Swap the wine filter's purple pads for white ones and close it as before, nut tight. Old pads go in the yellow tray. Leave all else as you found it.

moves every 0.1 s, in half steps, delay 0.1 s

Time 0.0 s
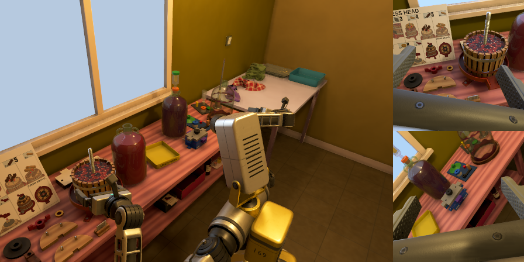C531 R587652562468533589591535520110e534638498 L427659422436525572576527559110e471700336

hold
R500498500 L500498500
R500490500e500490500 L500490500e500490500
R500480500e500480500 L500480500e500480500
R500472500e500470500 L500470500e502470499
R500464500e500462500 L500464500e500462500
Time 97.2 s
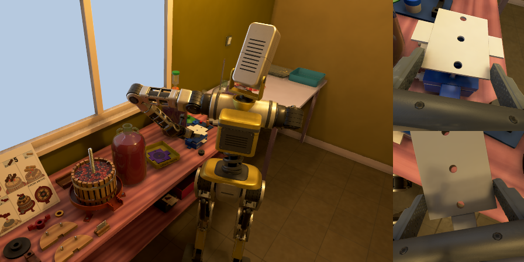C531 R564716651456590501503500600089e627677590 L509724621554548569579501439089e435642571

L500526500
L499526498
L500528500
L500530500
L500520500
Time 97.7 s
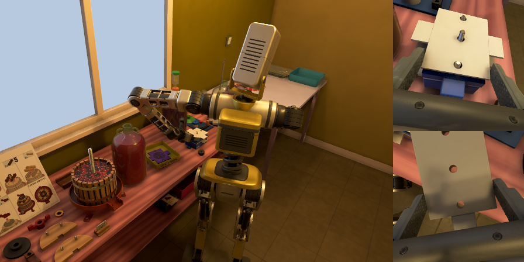C531 R564716651456590501503500600089e627677590 L509731621554548569579500439089e436647573

hold
hold
L499502498498498501519
hold
hold
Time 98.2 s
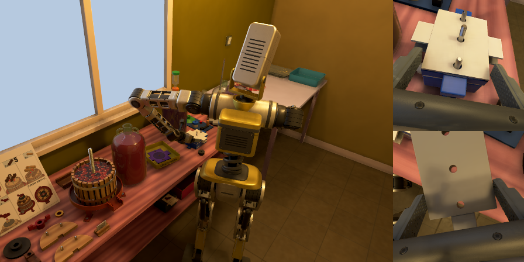C531 R564716651456590501503500600089e627677590 L509733621553549570579501439108e436649574

hold
L501488502
L501468502
L507452510496496498460
L518444526489486498460
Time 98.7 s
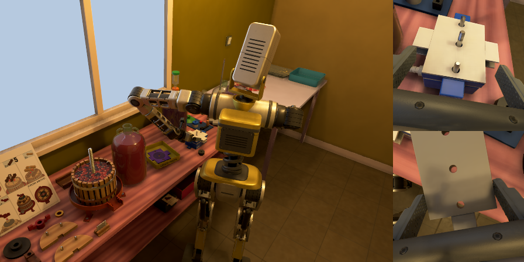C531 R564716651456590501503500600089e627677590 L510727622552549570580500440108e436645572

L529450536483478500460
L536470538478474500479
L538490542476470500500
L540500540473468499500
L545502530467460498500
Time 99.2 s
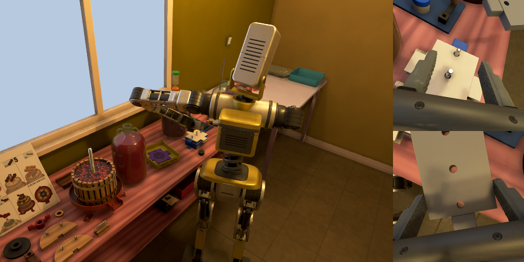C531 R564716651456590501503500600089e627677590 L519720633535563569592489463057e438651579

L548502513460452498500
L545502488456450499500
R500500500 L542502469456450499500e568550577
R497502495500490500500 L537506455456448499500
R490506490500476500500 L537512448456448499500
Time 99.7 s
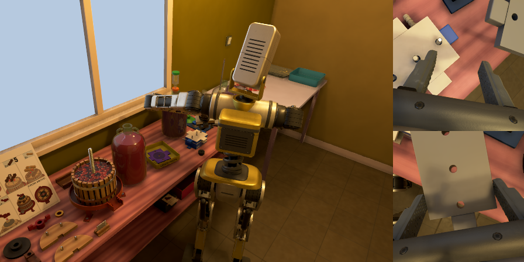C531 R564717650456590500500500600089e627677590 L531720629508587549598483514057e455666599

R481510484500460500500 L539522437457446498500
R477512477500448500500 L542534427459446497500
R476514475500444500500 L543546422462448497500
R479514476500446500500 L542550420464450498500
R484510480500456500500 L533542436472460498500
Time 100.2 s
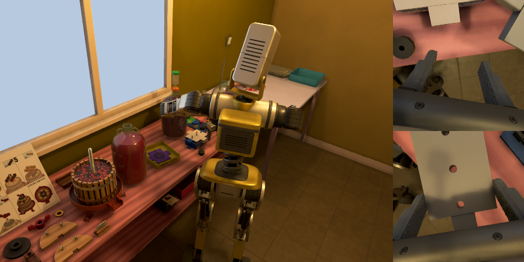C531 R559720645460590483460500592089e620673593 L542728612495598518581493559057e471678605

R488506486500468500500 L523532455481474496500
R494504495500484500500 L511518478491486497500
L504506492
L502500499500500500500
R500498500
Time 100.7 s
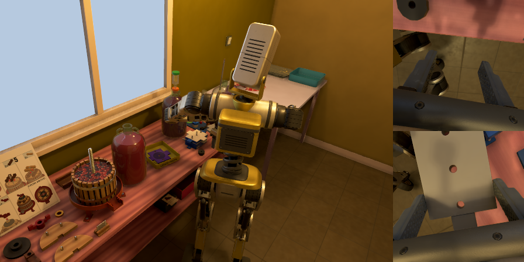C531 R557721643464590475443500582089e613670594 L546734603495600505569500572057e477686603

B500500501
B500500510
B500500526
R497498499500498500500 B500500543
B500500555
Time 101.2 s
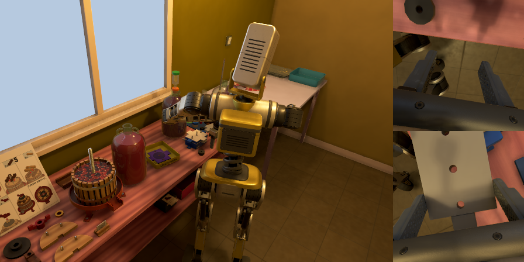C531 R549721642466590472437500578089e608670598 L540734602494600504564500577057e472686597

R497500499 L497498499 B500500562
B500500564
L500500500 B500500559
B500500547
B500500532
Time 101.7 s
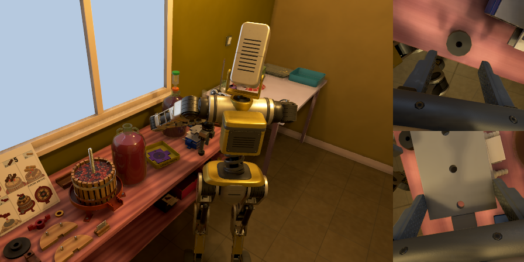C531 R523721637473590466421500562089e591670607 L524734597494600503546500589057e458686576

R503498501 B500500514
R504498502 L501500502
hold
hold
hold
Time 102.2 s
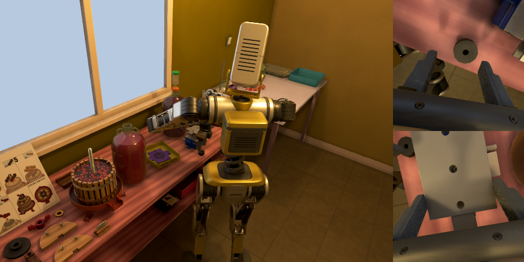C531 R521721637474590465420500560089e589670608 L523734596494600503544500590057e457686574

R497508499
R496516498
R496520498
R497520499
R500522500
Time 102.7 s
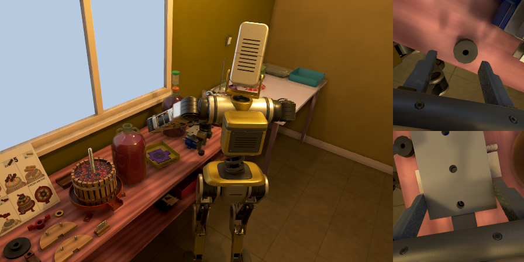C531 R520725637474590465420500560089e588670607 L523734596494600503544500590057e457686574

R500522500
R500524500
R500524500
R502516499
R500504500
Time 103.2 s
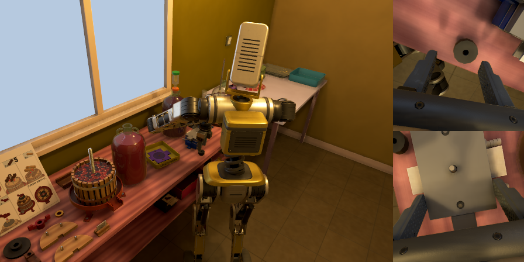C531 R520731636474590465420500560089e586671606 L523734596494600503544500590057e457686574

hold
hold
R500500500500498500514 L498512508
R501496502 L500526517
R503480505 L500540514
R507462510 L500548510
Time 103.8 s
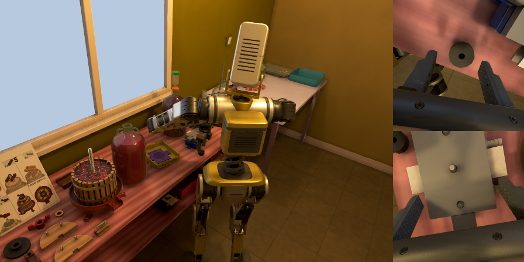C531 R521729637474590465420500559103e586671606 L523739599494600503544500590057e458687574

R508452512 L499546503
R508454509 L500536500
R505472504 L500520500
R501492502
R500500500
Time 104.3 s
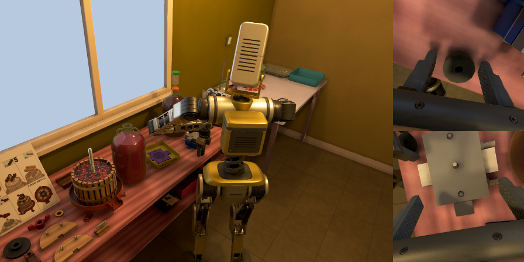C531 R522721639474590465420500559103e589668608 L523747599494600503544500590057e459689572

hold
L500500500500498500460
L500500500500498500460
L500500500500500500460
L500500500500500500490
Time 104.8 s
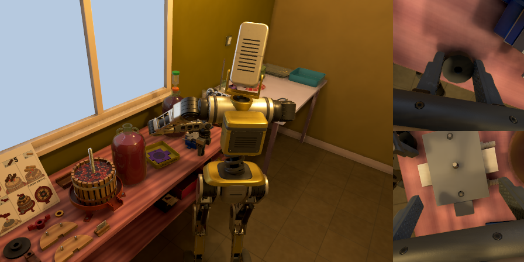C531 R522721639474590465420500559103e589668608 L523747599494600503543500590038e459689572

L500500500500500500490
L500500500500500500490
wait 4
R512490506500504500500 L499480503500488500500
R527478515500510500500 L499458506500472500500
R545464523501514502500 L498434511500454500500
R558454528501518502500 L496418512500440500500e501482523
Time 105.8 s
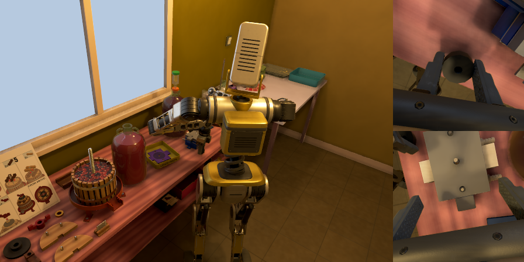C531 R526717641472590466423500563103e596668610 L522741600493600502530500595038e459688573

R569452533500522500500 L494416519500428500500e495458542
R571458536499524498500 L492426527500422500500e489440551
R574472537499526498500 L491450536498420501500e491442543
R572482538498526501500 L489472544498418501500e494456531
R559492530498520501500 L488490550500416500500e498472518
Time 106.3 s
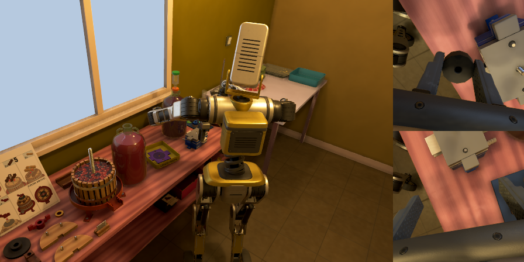C531 R545707650466590473438500579103e614668613 L520722607493600497462500592038e457675584

R541498521500514500500 L489498554502416499500e501490509
R521500510500508500500 L487502555502418499500
L489502554500418500500
L487502552500420500500
L488502550500424500500
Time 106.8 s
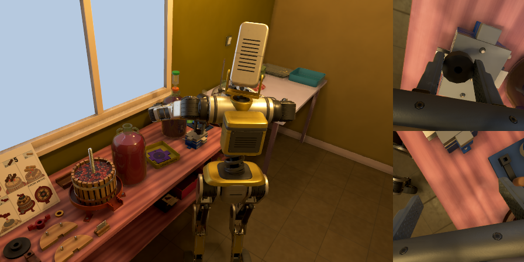C531 R553706654463590476446500584103e619669612 L517722622498600493408500539038e459675586

L491502540500438500500
L495500528501456502500
L497500514503478501500
hold
L498500501500500500500
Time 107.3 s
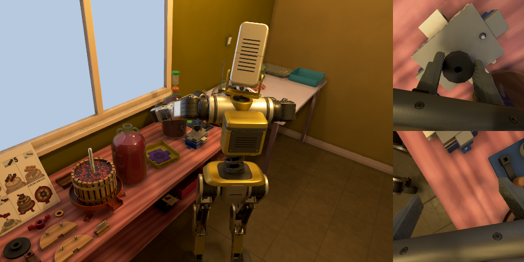C531 R553706654463590476446500584103e619669612 L515722629500600493400500498038e461676586

hold
hold
L502510499
L502520496
L501524497
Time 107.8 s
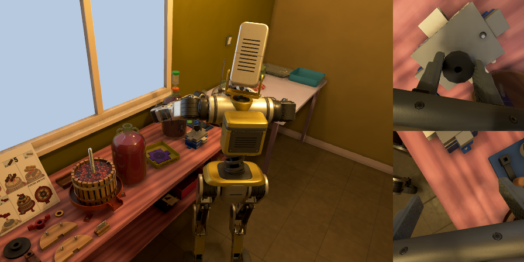C531 R553706654463590476446500584103e619669612 L515724629500600493400500498038e461677586

L500518500
L500510500
L500504500
hold
hold
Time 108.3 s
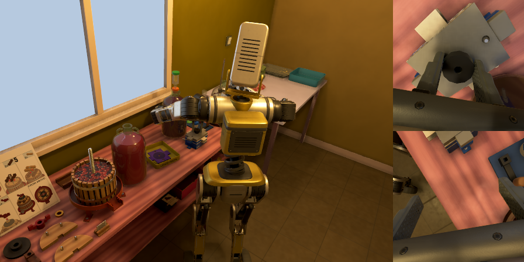C531 R553706654463590476446500584103e619669612 L515727629500600493400500498038e461678586

L500500500500526500500
L500500500500556500500
L498500501500582500500
L498500501500600500500
L498500501500610500500
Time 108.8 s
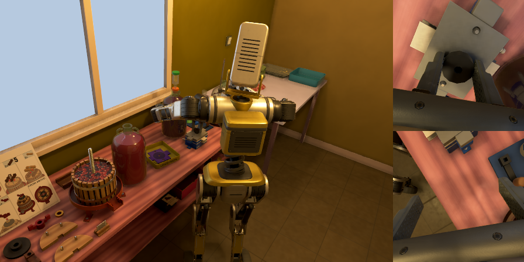C531 R553706654463590476446500584103e619669612 L515727629496600494414500552038e461675587

L498500501500612500500e494474512
L501500502500612500500
L501500502500610500500
L501500502500610500500
L501500502500612500500
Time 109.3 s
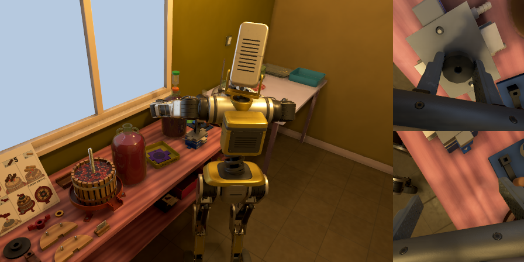C531 R553706654463590476446500584103e619669612 L515727630493600500501500600038e459669589

L503500501500612500500
L503500501500612500500
L503500501500612500500
L503500501500610500500
L502500499500610500500e487478499
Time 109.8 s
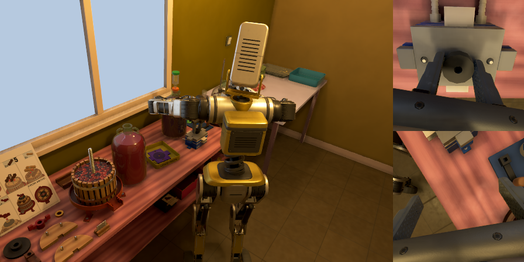C531 R553706654463590476446500584103e619669612 L515727631497600506586500550038e456665589

L503500498500612500500
L503500498500612500500
R500500500 L503500498500608500500
L501500497500592500500
L501500497500570500500
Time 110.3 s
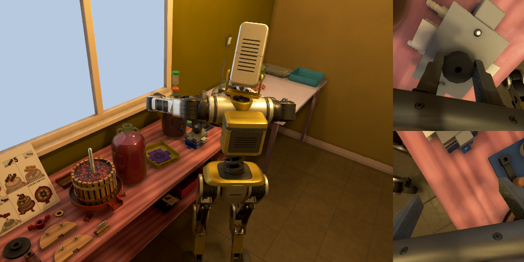C531 R553706654463590476446500584103e619669612 L516727631503600506590500456038e454661589

L499500498500540500500
L499500498
hold
hold
L499500498500496500511
L499500498500490500500
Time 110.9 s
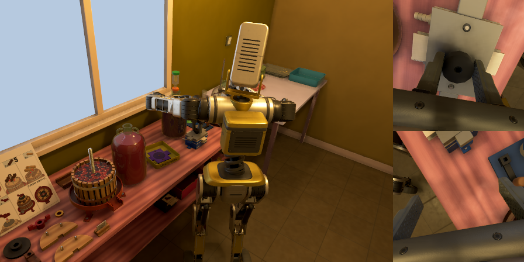C531 R553706654463590476446500584103e619669612 L516727631505600506581500441038e454660589

L497500499500470500500
L498500501500444500500
L498500501500418500500
L498500501500398500500e507508503
L500500500498390501500
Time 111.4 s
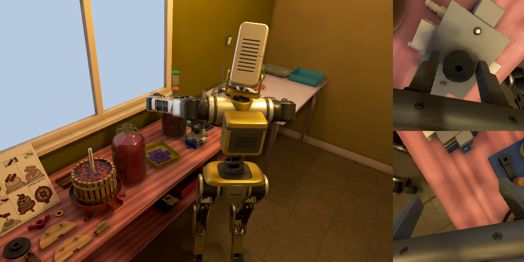C531 R553706654463590476446500584103e619669612 L515727631502600507597500477049e454662589

L498498501500388500500
L497500499500388500500
L499500498500388500500
L499500498498390501500
L499500498498390501500
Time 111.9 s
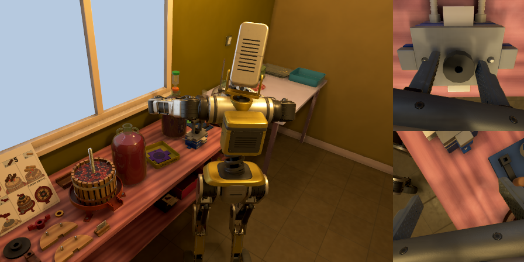C531 R553706654463590476446500584103e619669612 L515727630495600504562500578049e458667589

L499500498501388502500
L501500497501388502500e510514500
L501500497500388500500
L502500499500388500500
L502500499500390500500
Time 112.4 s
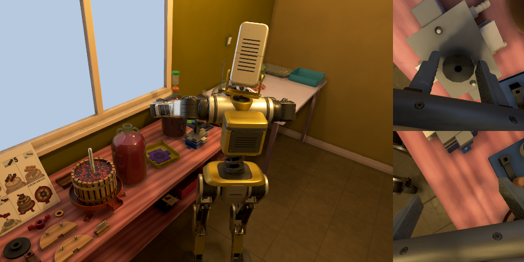C531 R553706654463590476446500584103e619669612 L515727630494600497464500593049e460672589

L502500499500390500500
L500500500500388500500
L502500499500388500500e500516490
L502500499500390500500
L502500499501390502500
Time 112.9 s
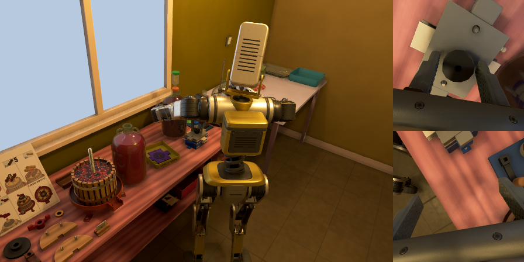C531 R553706654463590476446500584103e619669612 L515727630499600493401500516049e461677586

L503500501500388500500
L503500501500388500500
L501500502500388500500
L501500502500390500500
L501500502500390500500e504518485
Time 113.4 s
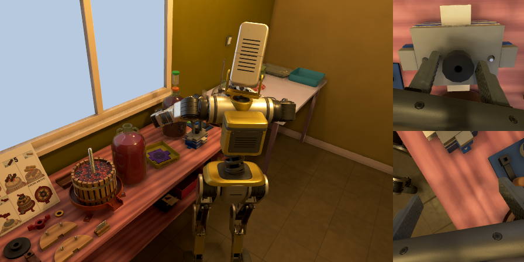C531 R553706654463590476446500584103e619669612 L516727630506600496436500423049e462684581

L501500502500392500500
L501500502500408500500
L501500502500430500500
L500500500500460500500
L500500500
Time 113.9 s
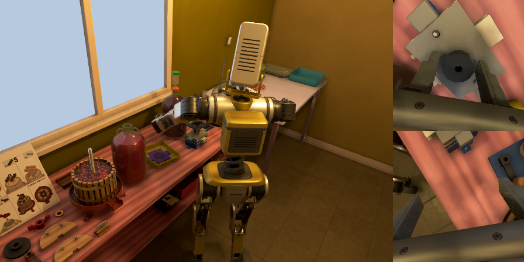C531 R553706654463590476446500584103e619669612 L516727630507600501513500401049e464688578

hold
hold
L500500500500504500460
L500500500500508500460
L499500498500530500461
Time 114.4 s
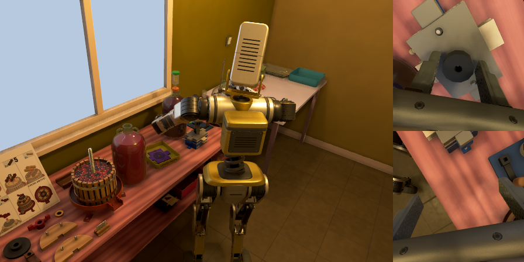C531 R553706654463590476446500584103e619669612 L516727630507600501513500401039e464688578

L499502498500556500500
L499502498500582500500
L499502498500600500500
L499502498500610500500e490470521
L497502499500612500500
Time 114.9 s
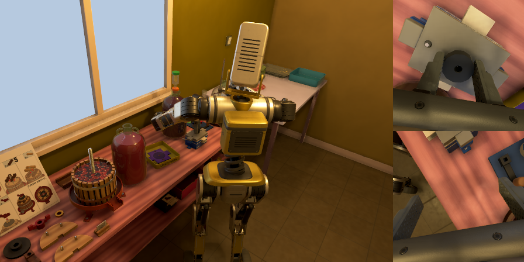C531 R553706654463590476446500584103e619669612 L516727630506600496448500414038e462683582

L497502499500612500500
L497502499500610500500
L497502499500610500500
L498502501500612500500
L498502501500612500500
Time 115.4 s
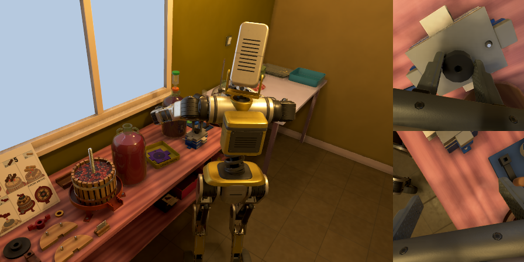C531 R553706654463590476446500584103e619669612 L515727629500600493400500501038e461677586

L498502501500612500500
L498502501500612500500
L499502503500612500500e496476512
L499502503500612500500
L499502503500612500500
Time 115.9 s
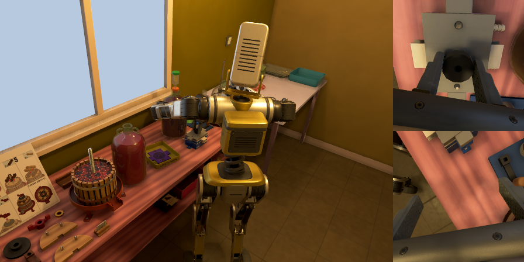C531 R553706654463590476446500584103e619669612 L515727630494600496442500581038e461672589

L499502503500612500500
L501502502500612500500
L501502502500610500500
L501502502500612500500
L501502502500612500500
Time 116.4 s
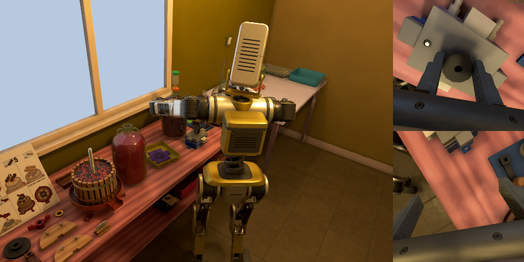C531 R553706654463590476446500584103e619669612 L515727630494600504550500587038e457666589

L503502501498612501500e488478501
L503502501498612501500
L503502501500612500500
L502502499498612501500
L502502499498608501500
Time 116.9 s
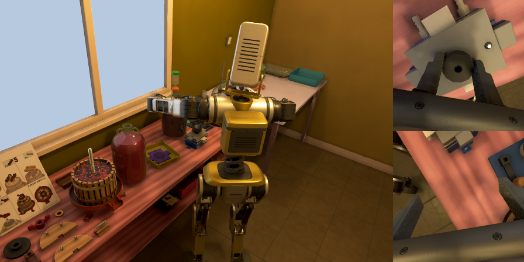C531 R553706654463590476446500584103e619669612 L515727631500600507600500501038e454662589

L502502499500592500500
L502502499500570500500
L500502500500540500500
hold
hold
